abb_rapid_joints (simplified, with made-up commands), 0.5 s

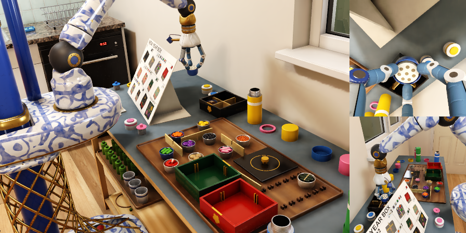R joints -16 42 -9 83 8 54 -9, 600 102 201, 4 2 -100, 97 25 5, 36, tips 0 -26 145, 23 12 145, -23 13 146. Torso joints 555. Base. Camera -173 -1294 725, 39 81 -43, 88 -47 -8
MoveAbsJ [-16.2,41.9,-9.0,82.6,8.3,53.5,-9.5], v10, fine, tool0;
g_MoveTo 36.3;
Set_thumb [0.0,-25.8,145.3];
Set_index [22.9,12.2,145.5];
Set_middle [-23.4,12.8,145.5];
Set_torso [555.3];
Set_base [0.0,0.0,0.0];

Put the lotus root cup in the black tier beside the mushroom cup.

MoveAbsJ [-11.2,58.6,-12.1,61.2,12.3,57.4,1.6], v300, fine, tool0;
g_MoveTo 21.4;
Set_thumb [0.0,-20.5,143.4];
Set_index [12.8,7.4,141.5];
Set_middle [-13.6,7.9,141.6];
Set_base [0.1,0.3,0.0];
